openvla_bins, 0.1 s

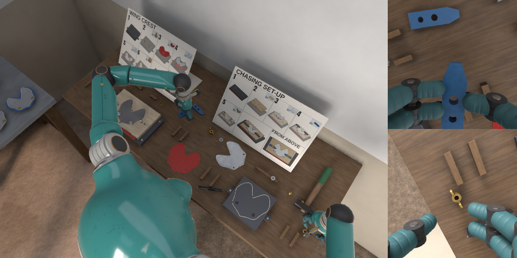R 435 366 1106, 2 47 88, -51 -76 41, 34, tips 0 -26 145, 12 25 146, -12 25 146. L -38 -70 1381, 3 47 88, 47 77 -43, 16, tips 0 18 128, 12 -15 130, -12 -15 130. Base. Camera 1266, -2 -47 -88

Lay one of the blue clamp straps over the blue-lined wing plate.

128 128 128 128 128 128 69 128 128 128 128 128 128 128 128 128 128 128 128 128 128 128 3 128 128 128 128 128 128 128 128 128 128 128 128
